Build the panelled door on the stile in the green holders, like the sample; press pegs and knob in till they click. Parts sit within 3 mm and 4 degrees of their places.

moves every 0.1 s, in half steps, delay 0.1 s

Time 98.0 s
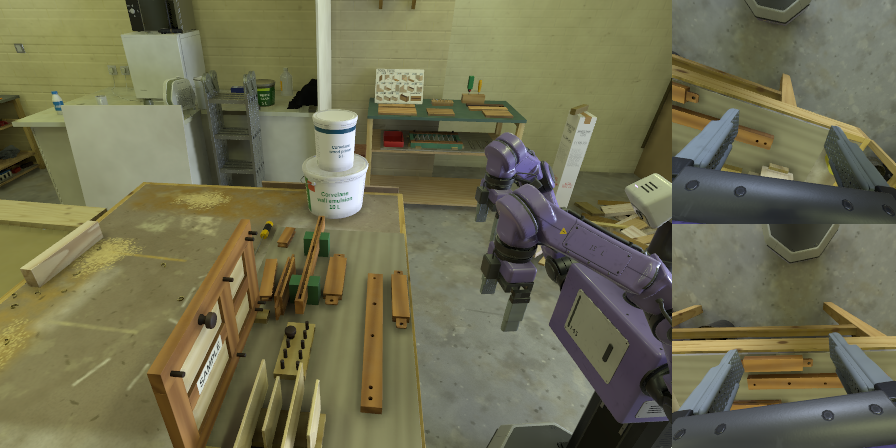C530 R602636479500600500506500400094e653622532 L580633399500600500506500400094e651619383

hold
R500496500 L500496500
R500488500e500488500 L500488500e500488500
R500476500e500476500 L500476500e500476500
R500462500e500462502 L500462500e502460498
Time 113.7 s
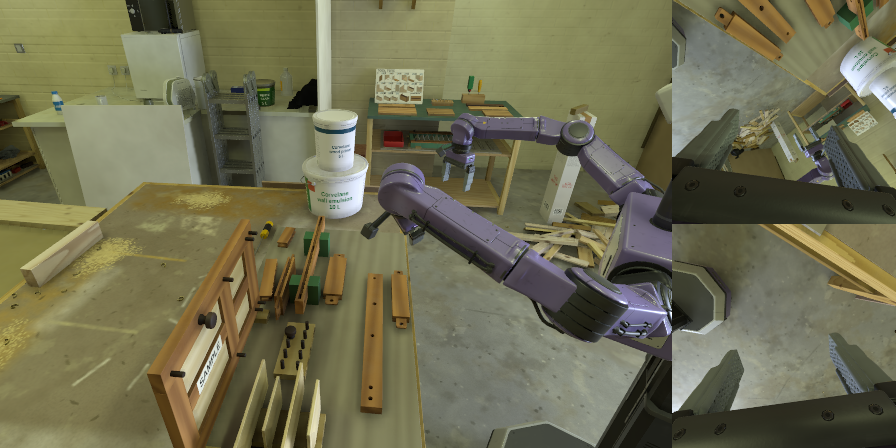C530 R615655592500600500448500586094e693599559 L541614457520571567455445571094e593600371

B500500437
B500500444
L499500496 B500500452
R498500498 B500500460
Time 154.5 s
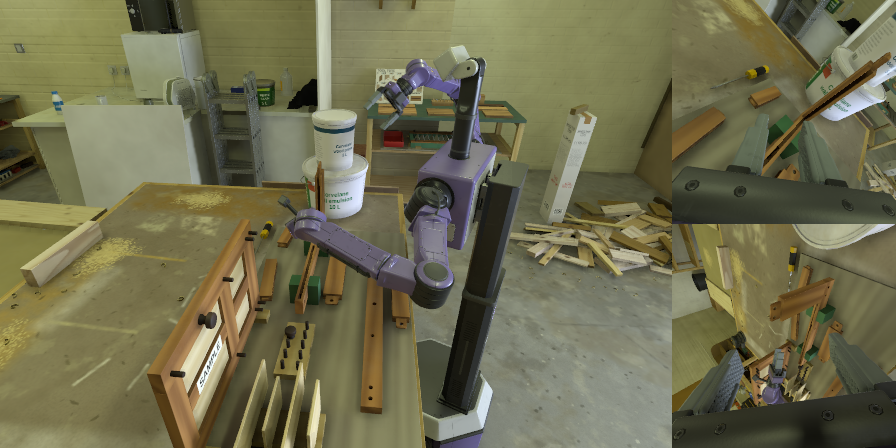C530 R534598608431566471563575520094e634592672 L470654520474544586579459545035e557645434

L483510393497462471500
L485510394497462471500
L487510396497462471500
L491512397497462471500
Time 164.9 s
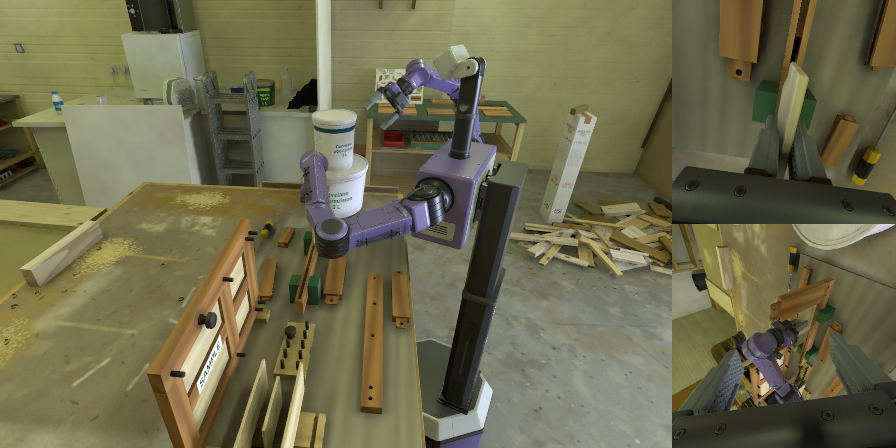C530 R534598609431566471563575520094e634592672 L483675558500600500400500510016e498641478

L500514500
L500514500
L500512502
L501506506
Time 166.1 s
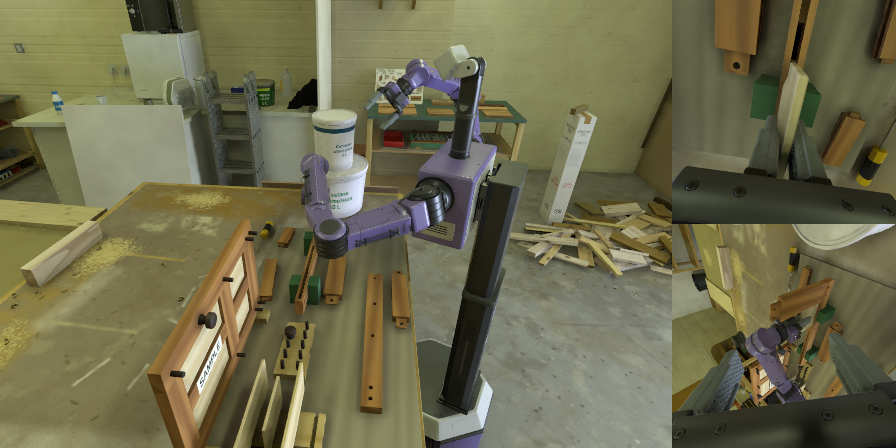C530 R534598609431566471563575520094e634592672 L483679561500600500400500510016e498643480

hold
L500500500502500500515
hold
hold
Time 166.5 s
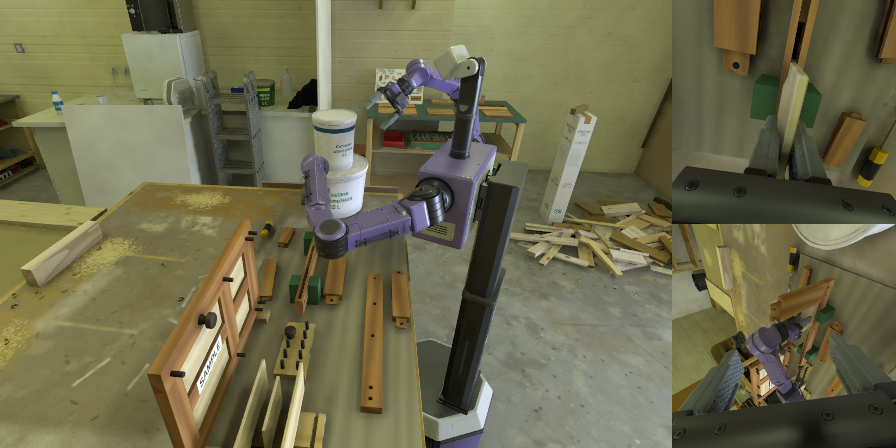C530 R534598609431566471563575520094e634592672 L483679561500600500400500510027e498643481

hold
hold
L500488500
L500472500
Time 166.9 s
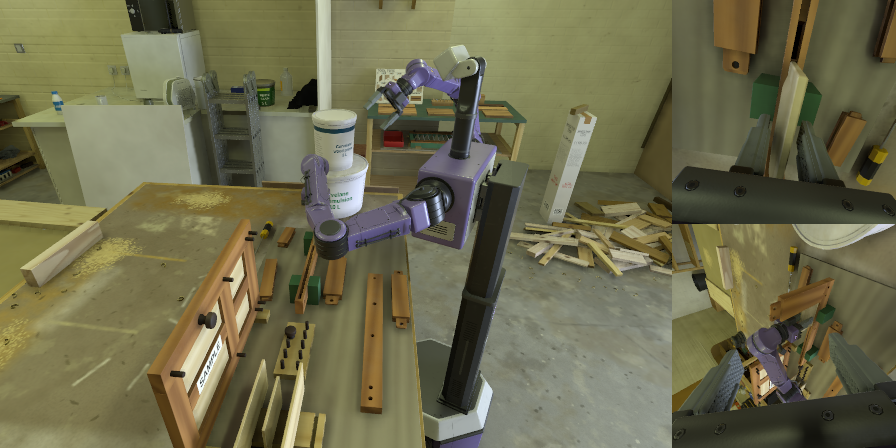C530 R534598609431566471563575520094e634592672 L483679561500600501400500510031e498644480

L500452500
L500440500
L498436498500502498500
L494436497501502496527
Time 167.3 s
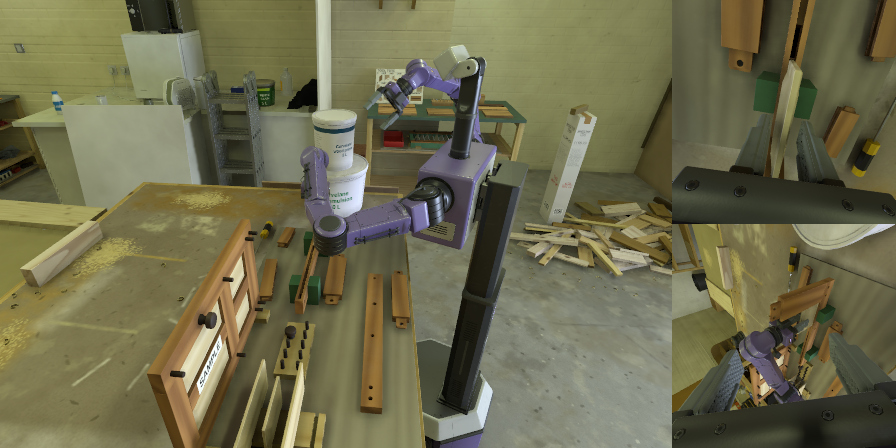C530 R534598609430566471563575520094e634592672 L483672561500600501400500510031e497640481

L472448507503506492500
L443466522506510487500
L421496544506512489500
L413522561503510494500
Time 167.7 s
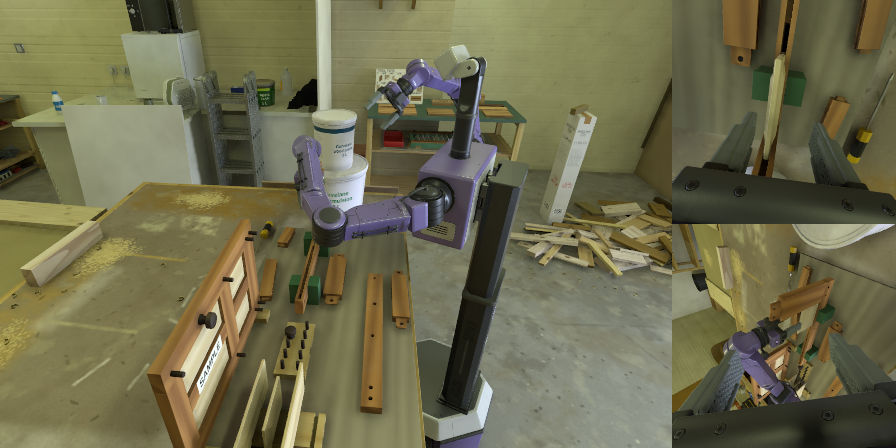C530 R534598608430566472563575520094e634592672 L477663563505600503401505514058e496636483

L414548570500508502500
L418566568497506508500
L426578562496504511500e494532576
L431584552496502511500
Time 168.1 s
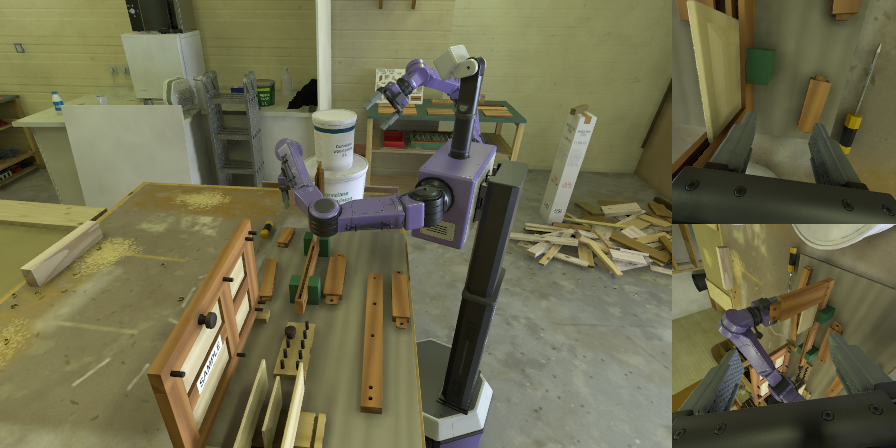C530 R534598609430566472563575520094e634592672 L463671574506600502402505519058e493636496

L441574542496502511500
L451558532
L468536521
L484518509
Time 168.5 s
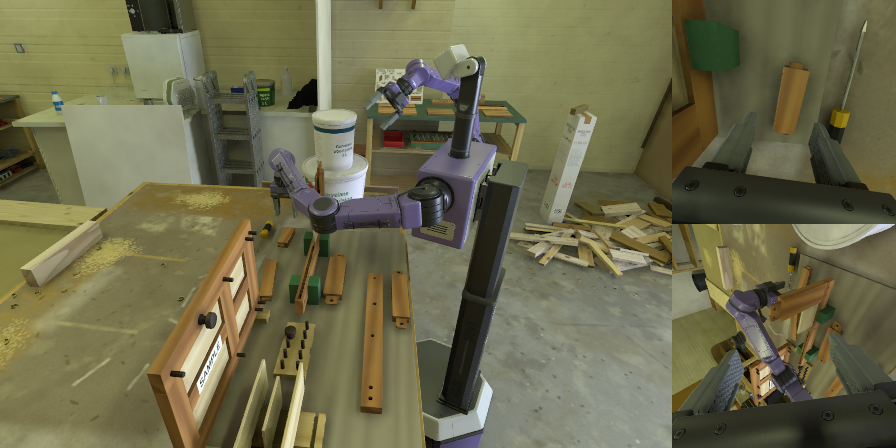C530 R534598609431566472563575520094e634591673 L453683581501600500402501519058e493640507

hold
hold
hold
hold
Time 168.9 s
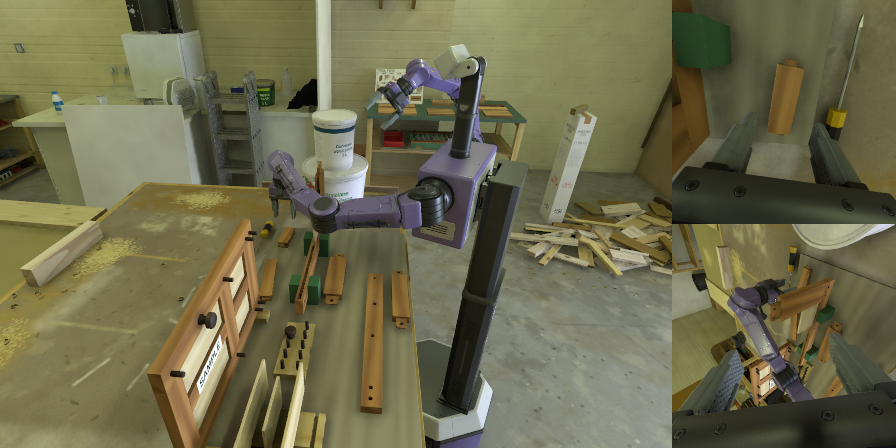C530 R534598608430566471563575520094e634591673 L452684581500600500402500520058e493641509

L500518502
L500536502500500502500
L500562500
L500576500
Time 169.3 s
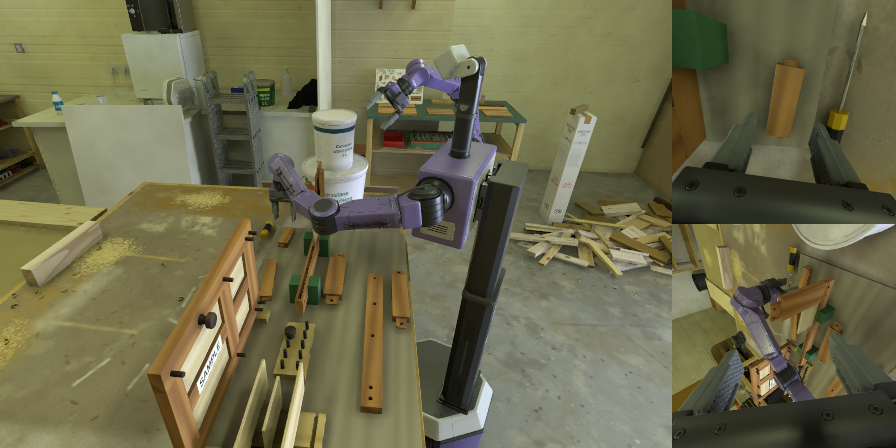C530 R534598609430566471563575520094e634591673 L452688582500600500402500520058e493642509

L500582500
L500576500
L500562500
L500546500
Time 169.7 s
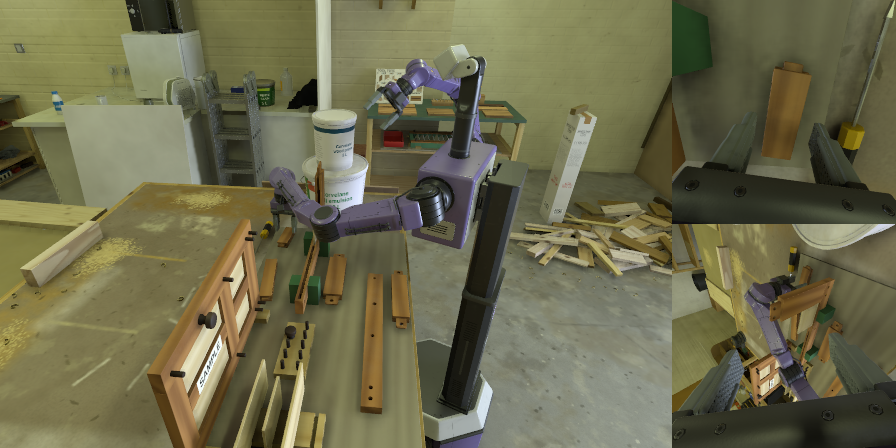C530 R534598609431566471563575520094e634591673 L452701582500600500402500519058e494649509

L502526500
hold
hold
L500500498500500500460
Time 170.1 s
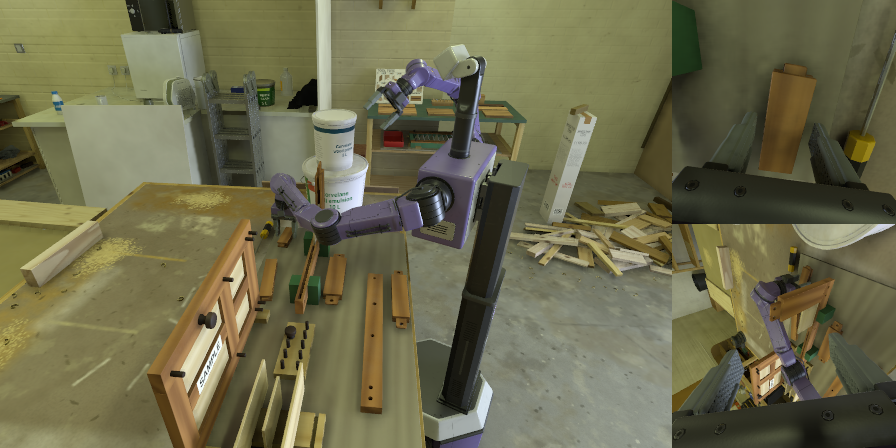C530 R534598609431566471563575520094e634591673 L452705582499600500402499519058e495652510

L500500498500500500460
L500500500500500500460
L500500500500500500490
L500500500500500500490
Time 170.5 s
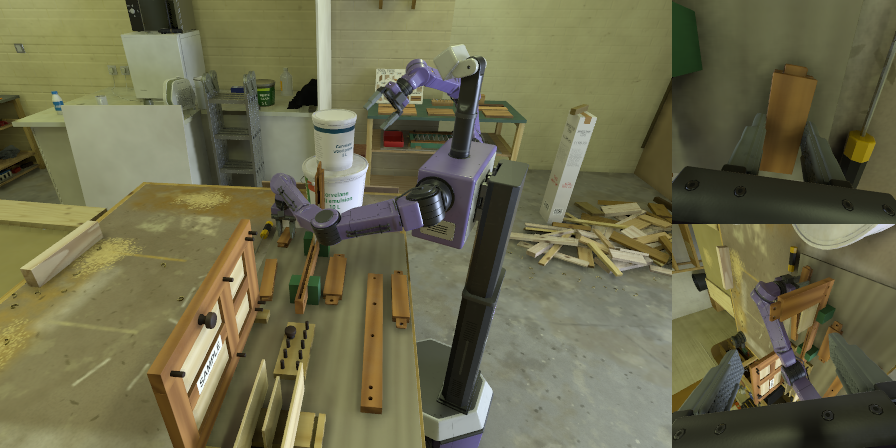C530 R534598609430566471563575520094e634591673 L452705582499600500402499519039e495652509

L500500500500500500490
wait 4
R513504517496504499500 L500480500
R526510537490510498500e527542519 L500458498
R545516565482520497500e544568528 L499434492504508509500
R558520584477528494500e558584529 L497422481509518518500
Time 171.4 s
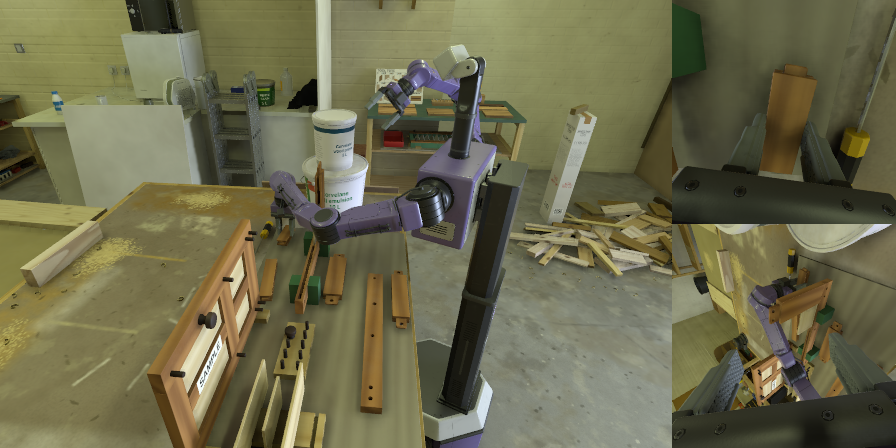C530 R536599612430566472564575516094e636594674 L452702581499600500402499520039e495651509

R563520591473534493500 L496418465513526527500
R559520586471536493500 L497418451515530529500
R556520581471536493500 L497420438517532532500
R553520579471538493500 L498424435517532532500
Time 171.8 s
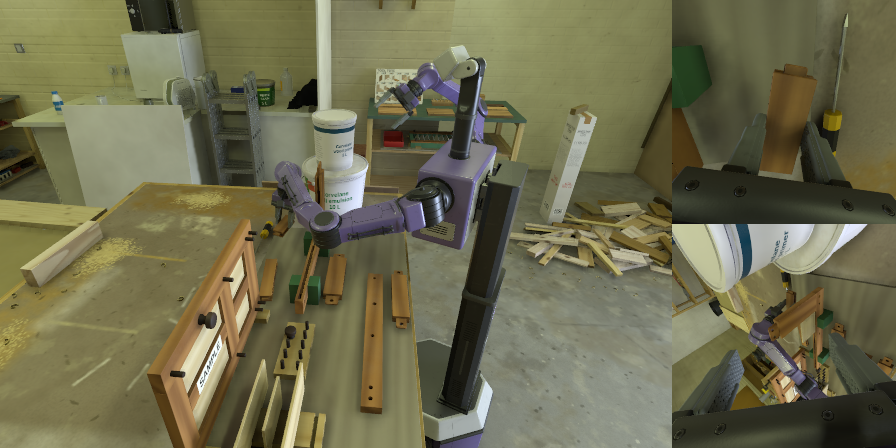C530 R546602627427563475567574491094e647608678 L451688576484598509407482533039e494647497

R551520578469538490500 L496426432517532532500
R551520576469538490500 L499426431517532532500
R549520574469538490500 L499426429517532532500
R550520572469538492500 L499426427516532533500
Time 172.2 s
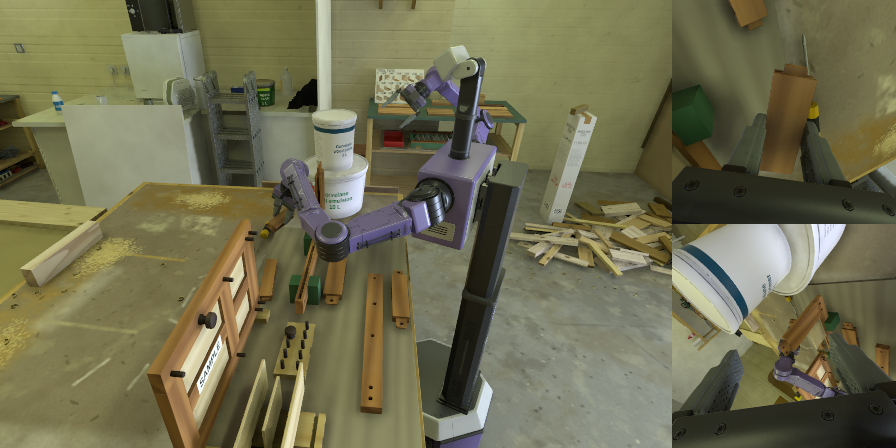C530 R555606640425563480565566464094e655622678 L451675564469592523420462547039e499644478

R548518572471538493500 L500426425516530533500
R548518572471538493500 L500426423516530533500e574450394
R548518572471536493500e528550483 L500424423517532532500e586442396
R548518572469536492500 L502424421517532532500
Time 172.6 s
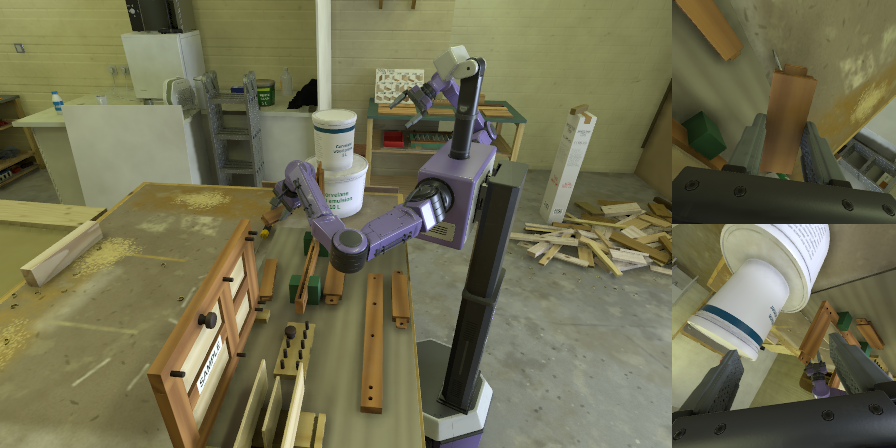C530 R562608651424563484558557442094e661634677 L451664553458583536437445554039e509639460

R548518572469538490500 L503424419517532532500
R548518570469538490500 L503422417517532532500
R548518570469538492500 L503422415516532533500
R546518569471538493500 L504420413516532533500
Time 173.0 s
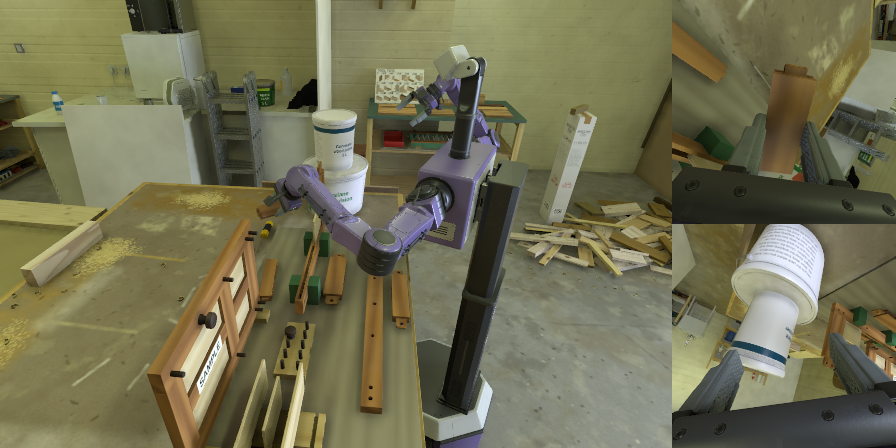C530 R571612665424564490544540419094e665641673 L451650537452569554463428559039e526630444

R548518572471538493500 L504416409518530534500
R548518572471536493500 L505414407519530532500
R548518572469536492500 L506412403519532532500
R548518572469536492500 L506410401517532532500
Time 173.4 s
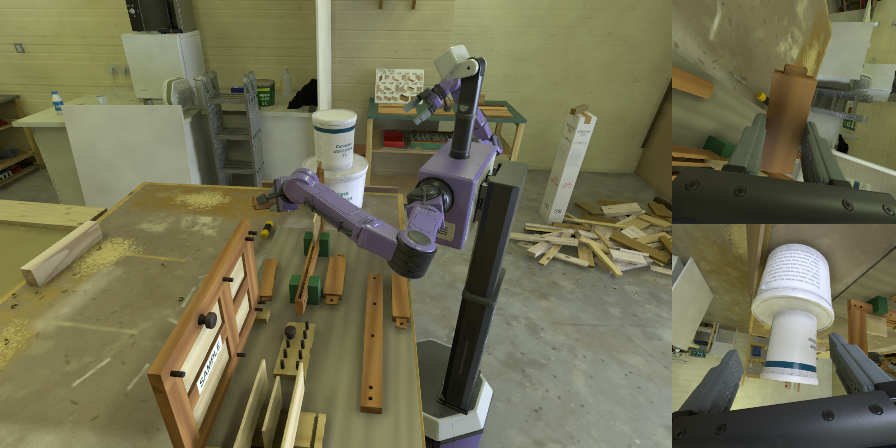C530 R579615677425565495526523406094e668647670 L452636522451554569488418555039e543625437

R548520572469538490500 L506410401515530531500
R550520572469538490500 L507414408513528527500
R553520575471538493500 L507430426511522520500
R555520579471538493500 L505446448508514514500
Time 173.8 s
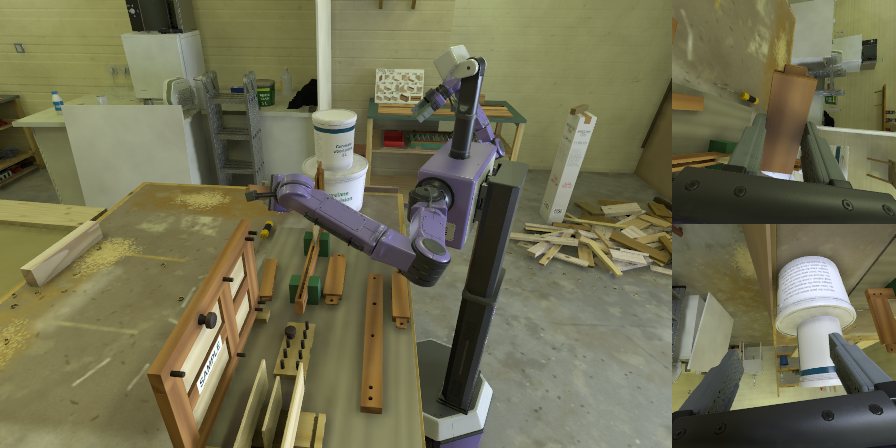C530 R588618689427568498505503400094e670649668 L453621505456539581512413548039e551629434

R556522581471536493500 L503470472504508509500
R559524586469536492500 Le502496500
R561526588471536493500 L500496498
R561524588473534493500e513482494
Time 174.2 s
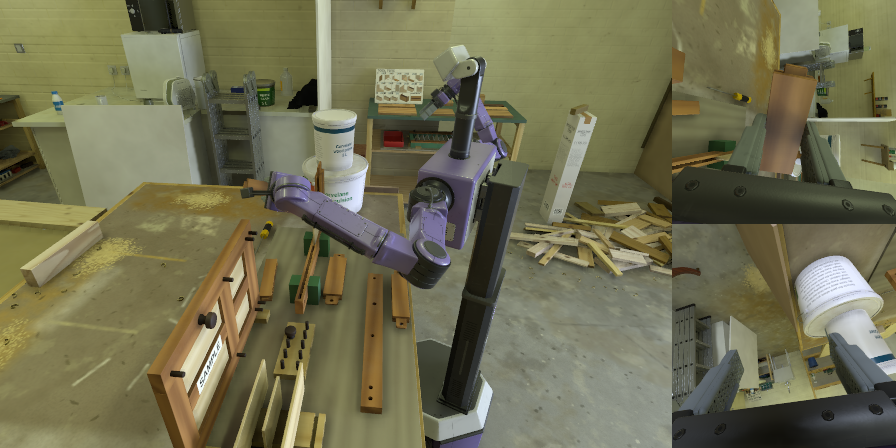C530 R597622703430571501484486402094e672650667 L454616500458535584518413545039e551630434

R553520575481526494500
R541514556487518496500
R522508533
R509504516
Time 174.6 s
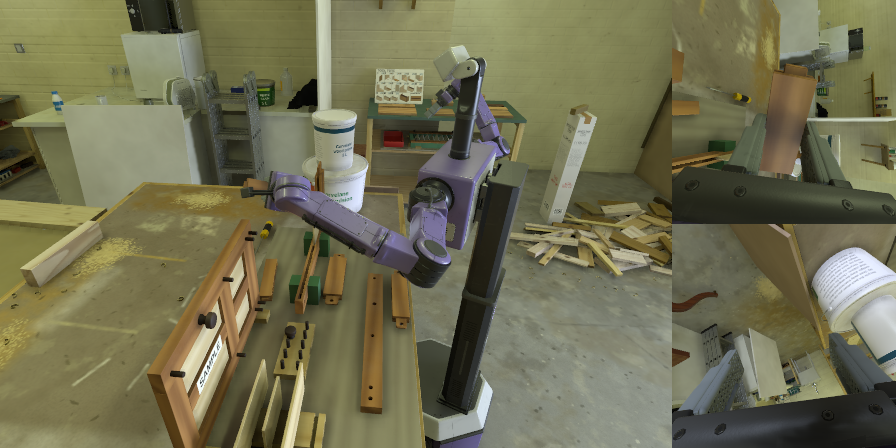C530 R606625715432573503469475408094e674647666 L454616500458535584519413545039e551630434

hold
hold
hold
B500500504
B500500512
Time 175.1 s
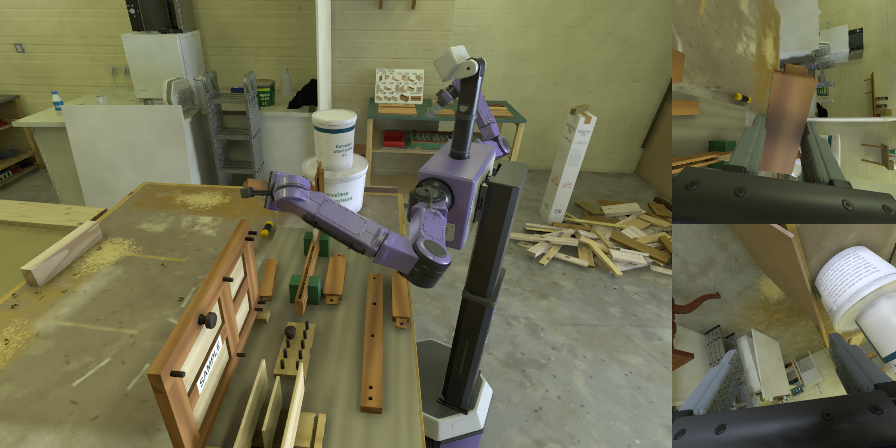C530 R606625716433574503468475408094e674646666 L454616500458535584519413545039e551630434

B500500519
B500500517
B497500511
B490500516
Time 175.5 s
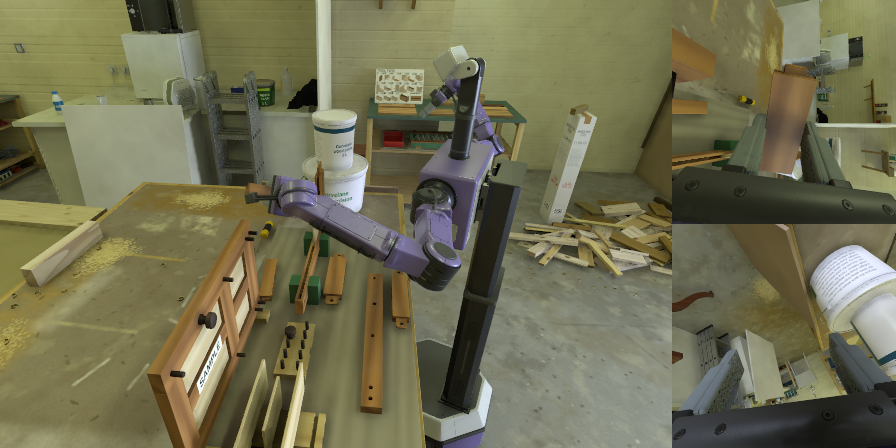C530 R599625716433574500473475407094e669646669 L456616493454535582516413546039e556630432

L504496499 B480499532
R507498497 B470499551
R505496493 L510496488 B462498563
B458497570
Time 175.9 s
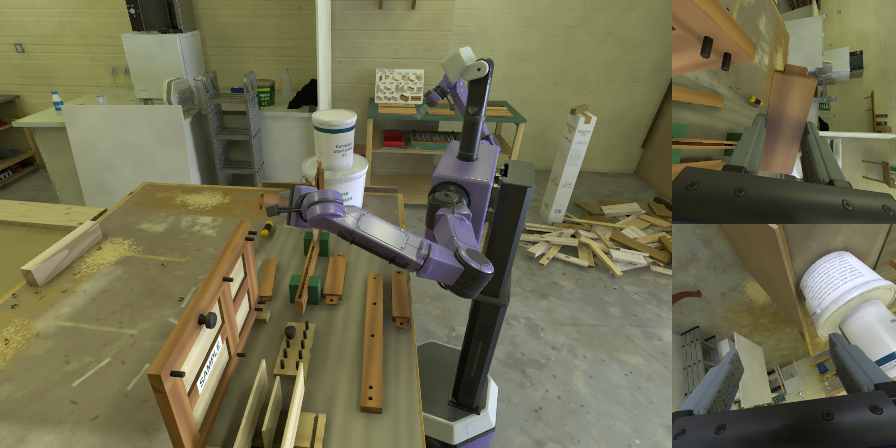C530 R591626711433574493482475405094e666646670 L471616475447535577512413548039e573630425

R500498498 B457497573
L502498502 B459497568
B464497559
B472498547
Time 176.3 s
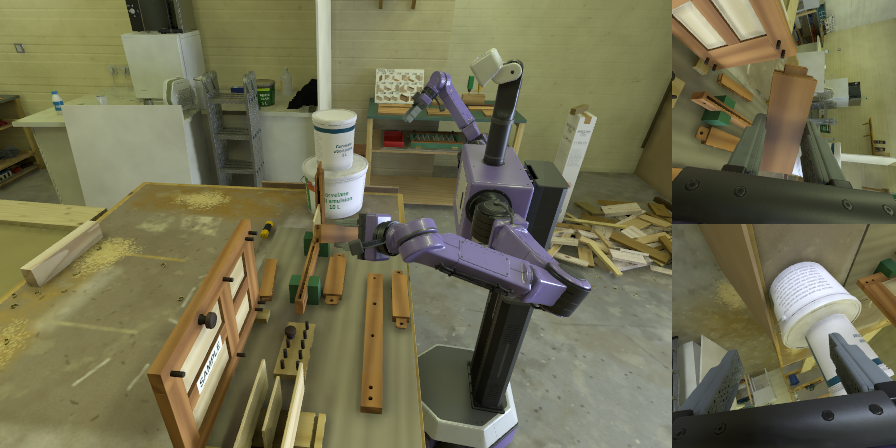C530 R578625697435574482499475403094e658646672 L503616443434534566503413549039e616630413

R498502502 L495500503 B482499529
R498502502 L491502504 B492499511
R495504505 L487504506
R495504505 L489502506
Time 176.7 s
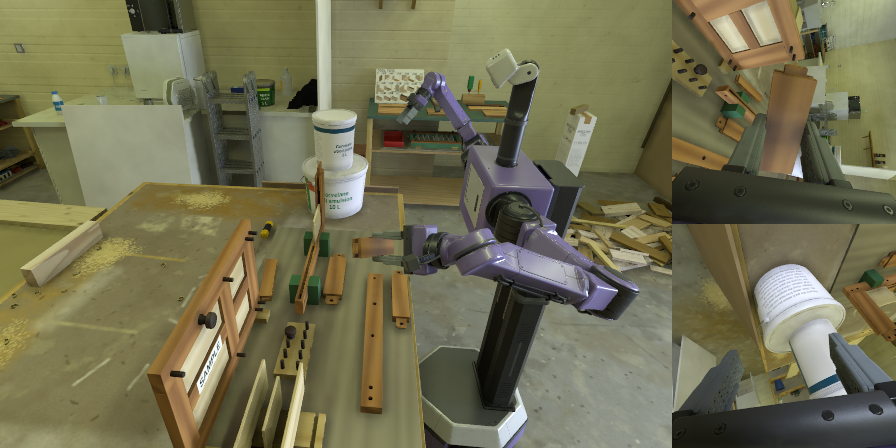C530 R572625690437574475509475404094e653646672 L522615430427534559499413549039e637630410

hold
hold
hold
hold
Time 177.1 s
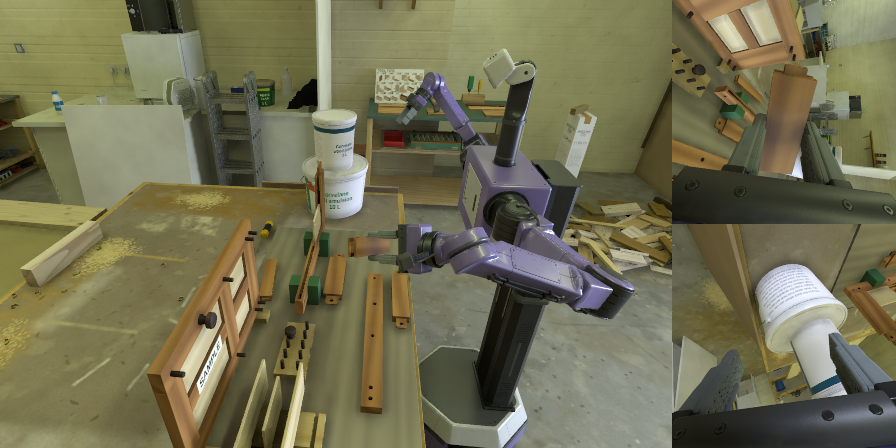C530 R572625691437574475509475404094e654646672 L521616431428535560498413549039e636630410

hold
hold
hold
hold
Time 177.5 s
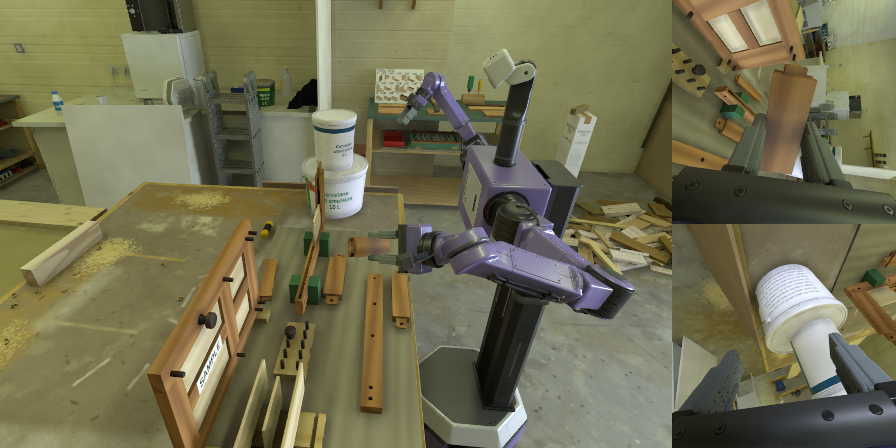C530 R572626691437574475509475404094e654646672 L520616431428535560498413549039e636630410

R493506482500498500484 B500500500
R483514460502494500500
R468526431504488501500
R458536409504484501500
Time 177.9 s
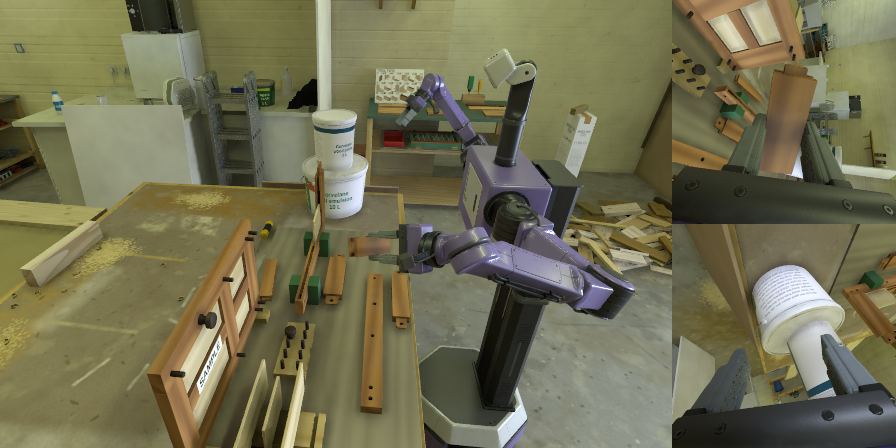C530 R571626688437574475510475404078e654647672 L521616431428535560498413549039e636630410

R451542391506480499500
R446544382506476499500
R447546378506472499500
R445546378506470501500
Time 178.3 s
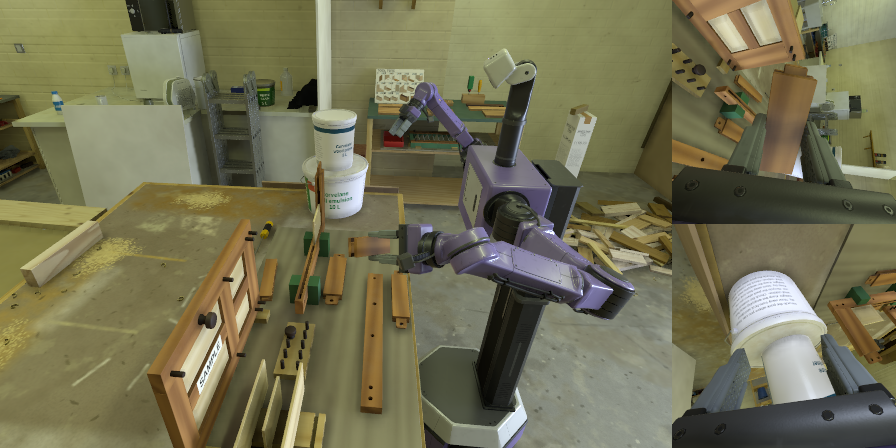C530 R563633671441575471520479404078e653651671 L520616431428535560498413549039e636630410

R447546378508468501500
R447546378508468501500
R447546378508466501500
R447546378508466499500
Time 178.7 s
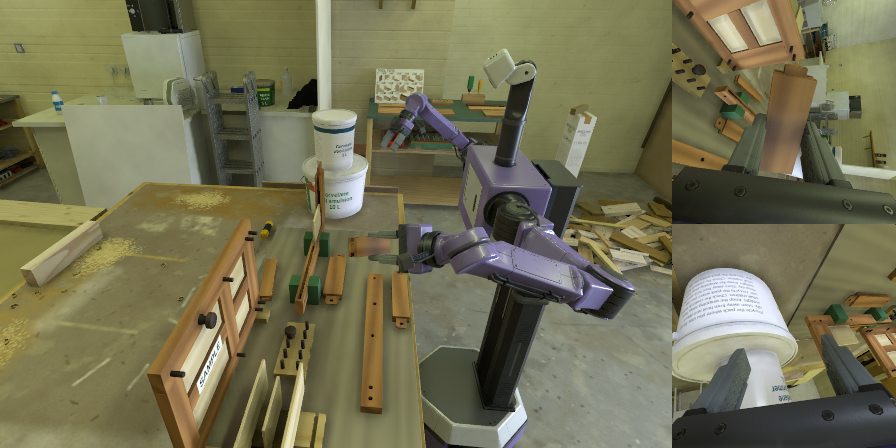C530 R553642648447577464539484409078e649651672 L520616431428535560498413549039e636630410

R447546378508464499500
R447546380508464501500
R447548380508464501500
R449548381510464502500
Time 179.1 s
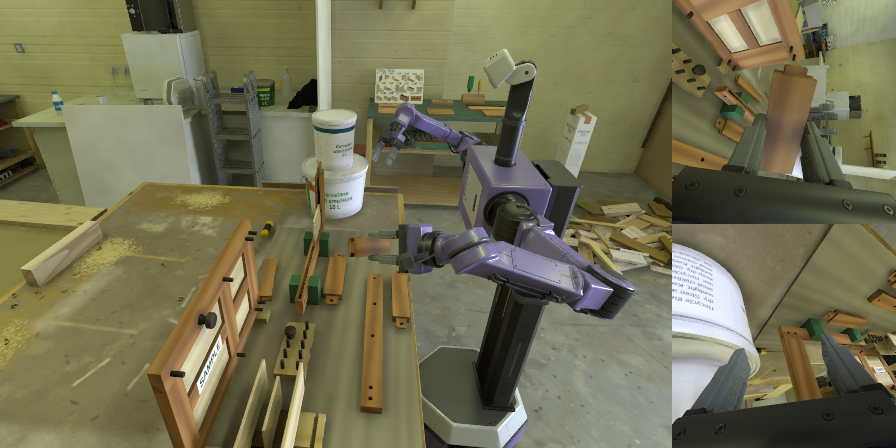C530 R543650628455579458557488418078e641643675 L520616431428535560498413549039e636630410

R449548381510464502500
R449546381510464502500
R447546380508464501500e388398477
R447548380508464499500
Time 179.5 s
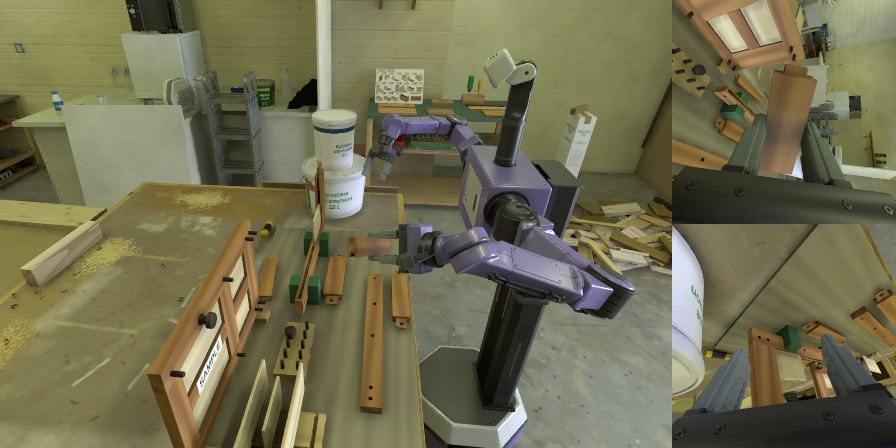C530 R535658607465582454573493432078e628626676 L520616431428535559498413549039e636630410

R445548380508466501500
R445548378508466501500
R447546380508466501500
R447546378508464501500
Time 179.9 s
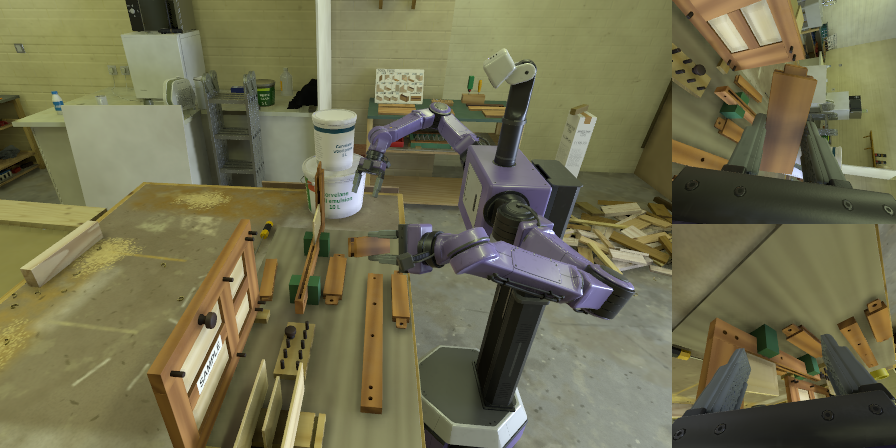C530 R526666588475584453585496447078e607612669 L520616431428535559498413549039e636630410

R447546380508466501500
R445548380508466501500
R445546380508468501500
R445546378508468501500
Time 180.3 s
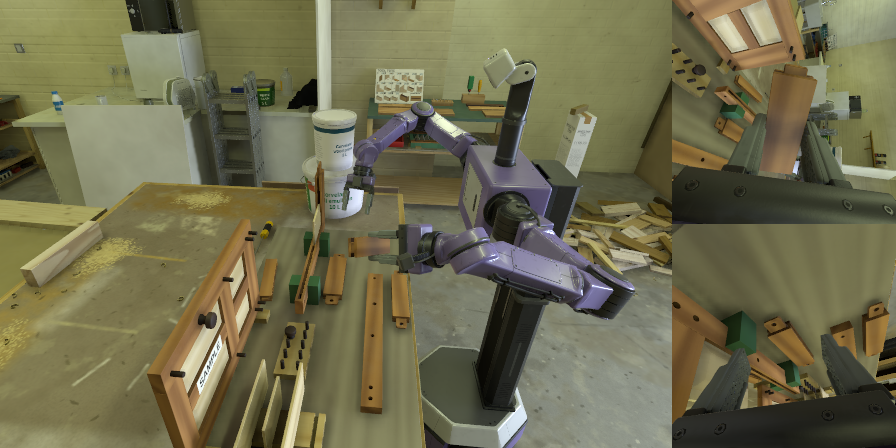C530 R517674568484587453594498465078e585608654 L520616431428535559498413549039e636630410

R445546378508470503500
R447546378506474503500
R448544385506476503500
R452540394504480501500
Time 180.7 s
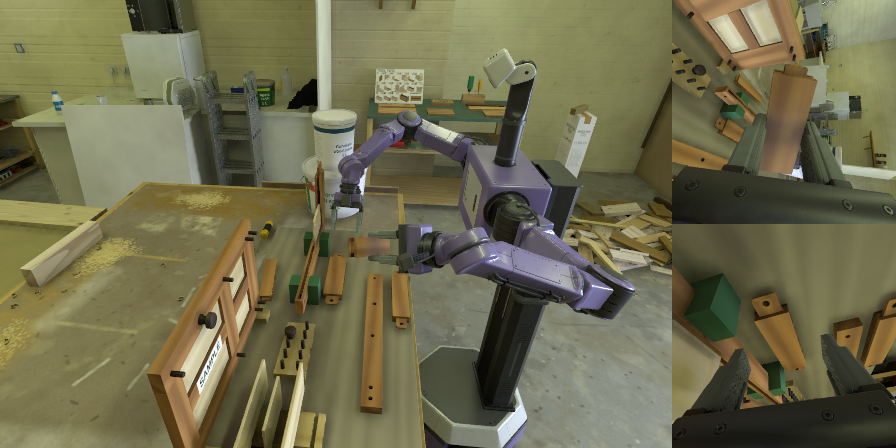C530 R508682548492589455598499481078e569612635 L520616431428535559498413549039e636630410

R463532416504486501500
R474522440502492502500
R486512467500496502500
hold
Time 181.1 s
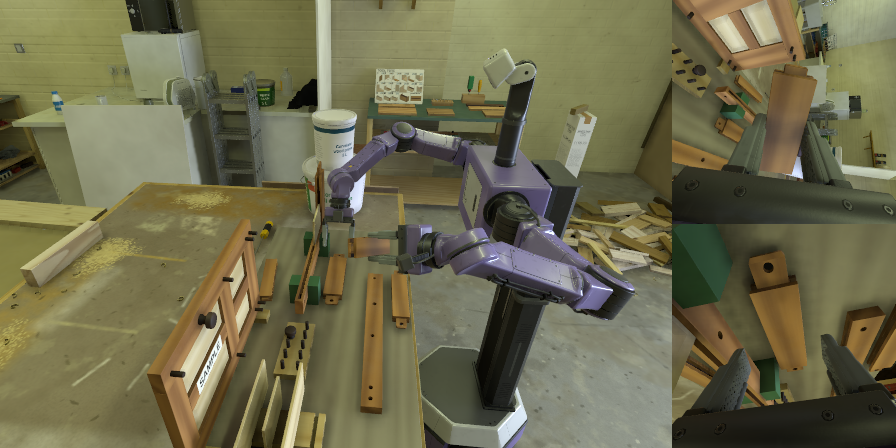C530 R502687534496590457599500489078e562618617 L520616430428535560498413549039e636630410

R496500497
hold
hold
hold
R501516492
